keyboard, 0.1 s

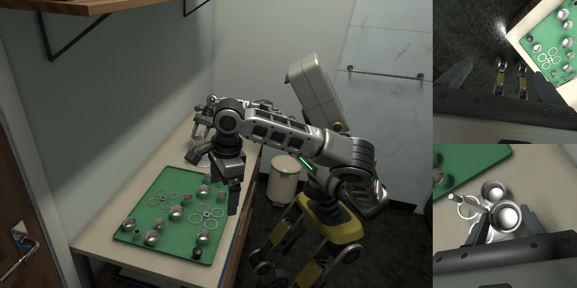R -61 764 1319, -34 79 -52, -83 0 55, 56. L 37 467 540, 0 100 0, -33 0 95, 110. Base. Camera 869, 2 52 86, 100 -5 0

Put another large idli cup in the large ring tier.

R> f3 s1 x9
